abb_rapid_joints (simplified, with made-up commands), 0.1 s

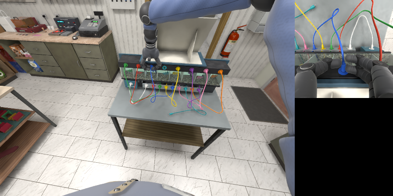R joints 113 9 -114 86 -70 16 81, 854 77 249, 14 -1 -99, 7 100 0, 8, tips 0 -17 159, 15 12 159, -15 15 160. Torso joints 741. Base. Camera 137 8 706, 68 9 -73, 13 -99 0
MoveAbsJ [113.3,8.6,-113.6,85.7,-70.3,16.4,80.9], v10, fine, tool0;
g_MoveTo 7.8;
Set_thumb [0.0,-16.9,158.8];
Set_index [15.2,12.1,159.2];
Set_middle [-15.2,14.8,159.8];
Set_torso [741.0];
Set_base [0.0,0.0,0.0];

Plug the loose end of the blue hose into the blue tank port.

MoveAbsJ [113.3,8.4,-113.5,85.2,-70.6,17.1,80.9], v20, fine, tool0;
g_MoveTo 24.5;
Set_thumb [0.0,-24.5,159.3];
Set_index [15.2,22.2,160.2];
Set_middle [-15.2,23.8,159.8];
Set_base [0.1,0.0,0.0];
